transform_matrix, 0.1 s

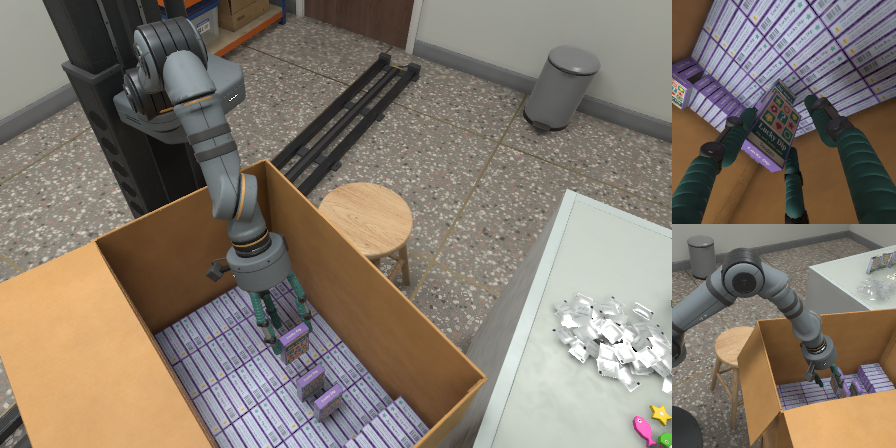R 636 -334 679, 41 -16 -90, -84 31 -44, 66. Base. Camera 880 -631 1469, -30 56 -77, 86 51 5
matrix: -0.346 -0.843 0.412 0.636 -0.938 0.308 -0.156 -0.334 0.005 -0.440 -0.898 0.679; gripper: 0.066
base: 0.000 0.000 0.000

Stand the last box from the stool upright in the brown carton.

matrix: -0.344 -0.844 0.411 0.636 -0.939 0.307 -0.155 -0.333 0.005 -0.440 -0.898 0.659; gripper: 0.064
